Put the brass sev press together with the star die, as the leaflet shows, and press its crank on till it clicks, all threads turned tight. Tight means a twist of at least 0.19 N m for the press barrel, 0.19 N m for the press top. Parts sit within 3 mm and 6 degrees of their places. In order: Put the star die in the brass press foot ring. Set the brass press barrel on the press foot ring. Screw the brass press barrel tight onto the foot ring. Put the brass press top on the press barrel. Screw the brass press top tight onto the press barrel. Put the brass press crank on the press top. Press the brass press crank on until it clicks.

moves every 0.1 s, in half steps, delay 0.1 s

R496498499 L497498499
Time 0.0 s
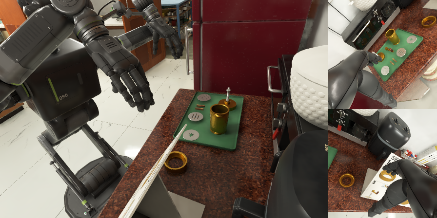C535 R474560351500600500577500436096t515488623i521606624m504606625r487607622l472604602e393550336 L493573453500600500423500564096t515512623i521394624m504394625r487393622l472396602e480565536

R496490501e496486501 L496490501
R494472502499500498500e484456508 L494474502499500498500e508492493
R492452503e477432512 L492456503e515490482
R494448500e480430515 L494450502e519486475
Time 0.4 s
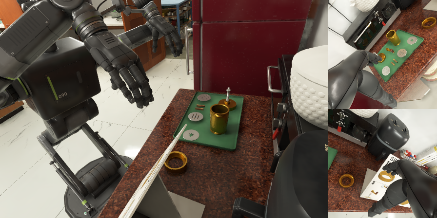C535 R474556352500600500577500436096t515488623i521606624m504606625r487607622l472604602e391546337 L493570453501600499423501564096t515512623i521394624m504394625r487393622l472396602e481564536

R497454499e484434516 L497452499e514482479
R499472498e487446511 L501468496e506482485
R501490496501500502500e492468507 Le506498485
R501500496 L499498498
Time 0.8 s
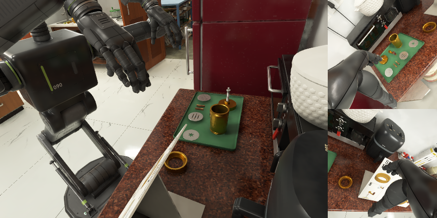C535 R474548352500600500577500436096t515488623i521606624m504606625r487607622l472604602e387532339 L493561453500600499423501564096t515512623i521394624m504394625r487393622l472396602e483561531

L499502498503500501500
hold
L496496499500500500500
hold
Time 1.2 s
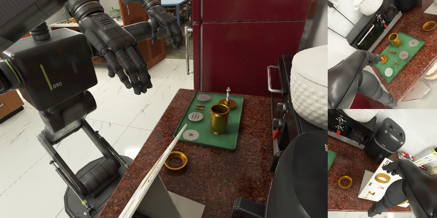C535 R474549351499600500577501436096t515488623i521606624m504606625r487607622l472604602e387531340 L493562453500600500423500564096t515512623i521394624m504394625r487393622l472396602e484562530

B503499502
B513495508
B527490518
B541486526
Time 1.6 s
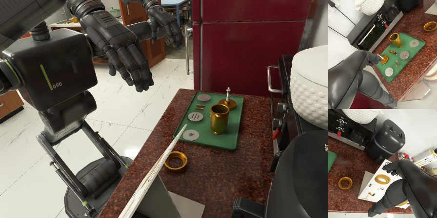C535 R476548351500600499578500438096t515488623i521606624m504606625r487607622l472604602e389531338 L494561453500600499422501562096t515512623i521394624m504394625r487393622l472396602e485562529

B549483531
B551482531
B547483530
B536488523
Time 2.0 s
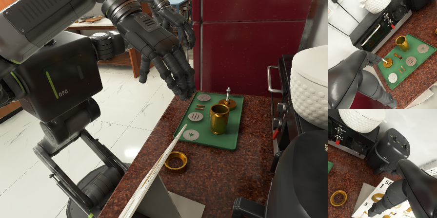C535 R498549340499600500583501445096t515488623i521606624m504606625r487607622l472604602e409531323 L506562443500600500417500555096t515512623i521394624m504394625r487393622l472396602e488562521

L490494510 B522492515
hold
hold
hold
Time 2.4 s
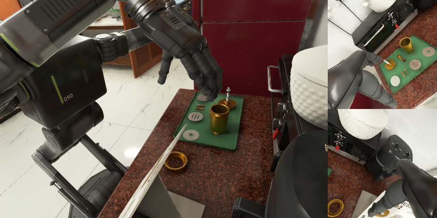C535 R505549339499600500585500448096t515488623i521606624m504606625r487607622l472604602e420530315 L510562442500600500415500552096t515512623i521394624m504394625r487393622l472396602e490561518

hold
hold
hold
hold
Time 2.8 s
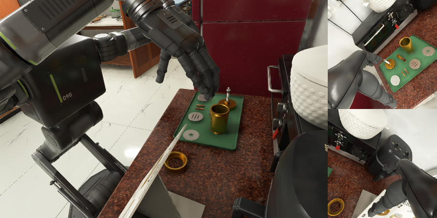C535 R505549339499600500585500448096t515488623i521606624m504606625r487607622l472604602e420531315 L510562442500600500415500552096t515512623i521394624m504394625r487393622l472396602e490562517

hold
hold
hold
hold
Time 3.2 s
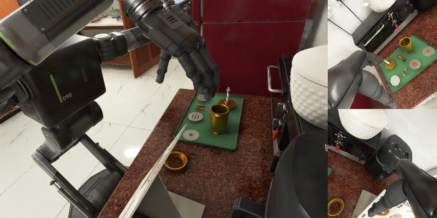C535 R505549339500600500585500448096t515488623i521606624m504606625r487607622l472604602e420531315 L510562442500600500415500552096t515512623i521394624m504394625r487393622l472396602e490562517

Ri499500500m500496500
Ri497500500m500476497r500484501l500495502
Ri496500500m501449480r500456492l502471507
Ri495500500m502444456r502437465l506442491
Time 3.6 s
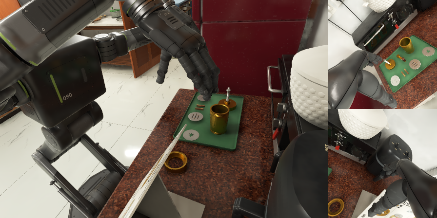C535 R505549339499600500585500448095t515488623i519606624m504591624r487598623l472601604e420531315 L510562442500600500415500552096t515512623i521394624m504394625r487393622l472396602e490562517

Rm502465456r503451448l507441464
Rm501487472r502477457l505466455
Rl501492466
Rm500499495l500500488
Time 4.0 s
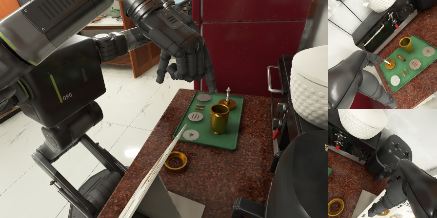C535 R505549339500600500585500448072t515488623i515605624m506544578r490539572l479538569e420531315 L510562442500600500415500552096t515512623i521394624m504394625r487393622l472396602e490562517

Rr500500498l501500498
Rr500500498l501500498
hold
Rr500500498
Rl500500499
Rr500501499l500500499
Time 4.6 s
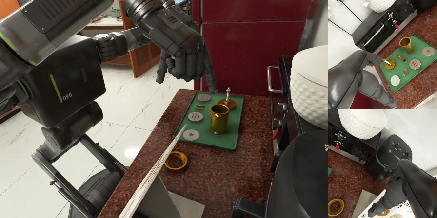C535 R505549339500600500585500448072t515488623i515605624m506544574r490539567l479539560e420531315 L510562442500600500415500552096t515512623i521394624m504394625r487393622l472396602e490562517

Rr500501499
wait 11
Li499500500m500507500r500502500
Li497500500m500533494r500520501l501508504
Li495500500m501556473r501552487l503537506
Li495500500m502552457r502563458l507561486
Lm502529460r502543447l506555457
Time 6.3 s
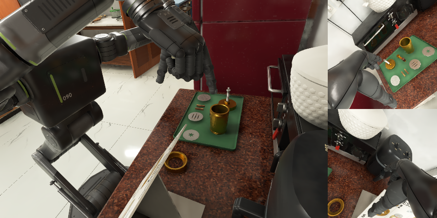C535 R505549339500600500585500448072t515488623i515605624m506544574r490540567l479539560e420531315 L510562442500600500415500552080t515512623i517395624m505439610r488431617l473419609e490562517

Lr502515459l505527453
Lm501503491r501502486
Lm500500494r500500498l500499491
Lm500500496r500500498
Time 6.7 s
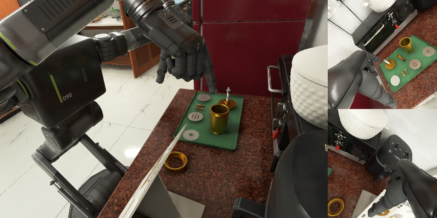C535 R505549339500600500585500448072t515488623i515605624m506544574r490540567l479539560e420531315 L510562442500600500415500552072t515512623i515395624m506457578r490460569l479461563e490562517

Lr500499496l500500498
Lr500500498l500500499
Lr500500499
hold
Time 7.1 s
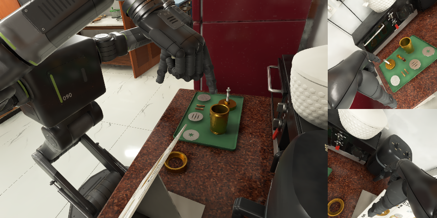C535 R505549339500600500585500448072t515488623i515605624m506544574r490540567l479539560e420531315 L510562442500600500415500552072t515512623i515395624m506456575r490460566l479461560e490562517

Lr500500499
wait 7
R487514504504510491500t500505502i500492502 L498508476t500495502i500511502
R475534509509522482500 L499522451500498500500t500489502i500517500
R465554510512528477500t500504501 L499534427t500489501i500516497e536506451
R460566513512528477500t500504500i500499500 L498540413500496500500t500489500i500510492e537498445
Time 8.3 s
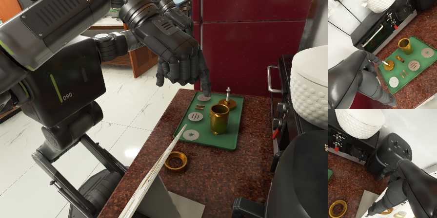C535 R503552340506600502581497442065t515491624i515599625m506544574r490540567l479539560e418533312 L510564438500600500414500552062t515508624i515405625m506456575r490460566l479461560e493562513

R457574520512528477500t500505501i500495501m500500499r500500499l500500499 L499544407t500491496
R455574522513528479500t500502500i500499500m500499500l501500500 L501544406500498498500t500491492i500501497
R455576522513528479500t500503500i500497500l501500500 L501546406500498498500t500495500i500504499m500500499r500500499l500500499
R455576522512528477500t500506501i500495501m500500498r500501498l500500499 L501546404500496500500t500503502i500500499m500500499r500499500l501500500e531502423
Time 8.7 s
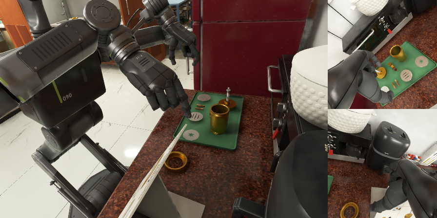C535 R495569344525596508565490424058t515496625i515595626m506543574r490540566l479539559e412543303 L511574417500600500413500550041t516492620i515415618m506457575r490460566l479461560e503564495

R453578523512528477500t499500500i500502500m500501500r500501500l500500501 L499548407t500500499m499500500r500499500l501500500e523498427
R453578523513528479500t500498500 L500550409500498498500t500497496i500499500m500500501r500500501e521510425
R455578522513528479500i500504499m500500501r500500501l500500501e508544497 L499564417500498498500t499492495i500505500m500500499r500500498l500500499e516526432
R457580522513528479500e513526506 L501576429t499499497i500501500m501500500r500501500l499500500
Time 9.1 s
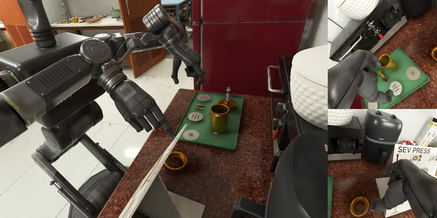C535 R488583349540591510549488414057t515498625i515596626m506544574r490541566l479539560e412550301 L511584400500600500413499548041t516492620i515416617m506457574r490459566l479461559e507564483

R458576524512528477500e518510511 L501584449498496498500t500501497i500498500
R454578527512528477500e528508517 L498596468t500503498m500500501r500500501l500500501
R456578526512528477500e540512527 L497600486i500498500
R458578524513528479500e547516534 L499594496500498500500
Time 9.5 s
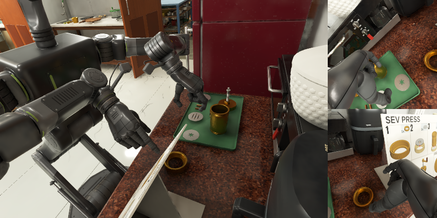C535 R479599353556583508529489405059t515496625i515597626m506544574r490540566l478539560e415555303 L512602388500600500411500546039t515490616i515416617m507457574r490460566l478461559e508573475

R463576521513528479500e552520541 L500576500
R469570518512528477500e553526545 L498554500498498500500
R476556513512528477500e546530542 L496528501
R485544507511526480500e537530538
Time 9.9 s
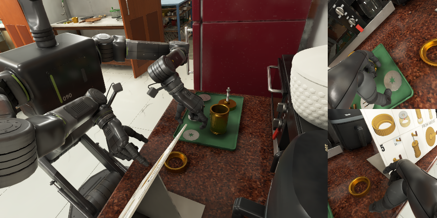C535 R473615357569572502508495400059t515496625i515597626m506544574r490540566l479539560e425559311 L512618388500600500411500545040t515491616i515415617m506456574r490460566l479461560e506581476

R492522503508518488500e520516523
R496506501503508495500
hold
L498498500
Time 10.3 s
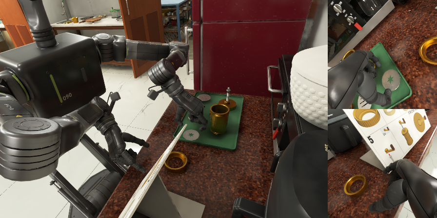C535 R471621358576565496495500400059t515496625i515597626m506544574r490540566l479539560e430563316 L512619388500600500411500545040t515491616i515415617m506456574r490460566l479461560e506581476

hold
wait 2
R498496498 L498494498
hold
hold
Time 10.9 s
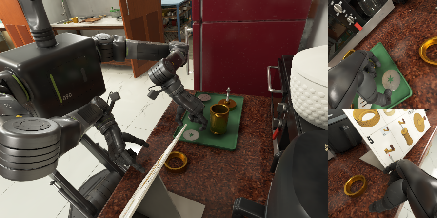C535 R471620358575565496495500400059t515496625i515597626m506544574r490540566l479539560e430563316 L512619388500600500411500545040t515491616i515415617m506456574r490460566l479461560e506581476

hold
L496514501
L496530501502500498500
L498536500
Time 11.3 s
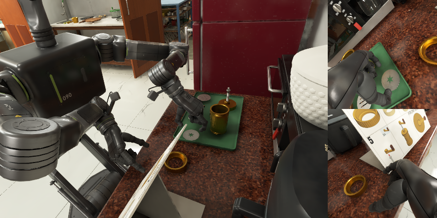C535 R471620358575565496495500400059t515496625i515597626m506544574r490540566l479539560e430563316 L512622388500600500411500545040t515491616i515415617m506456574r490460566l479461560e506583476

L498530498
L498522500
L498516500
L498510500
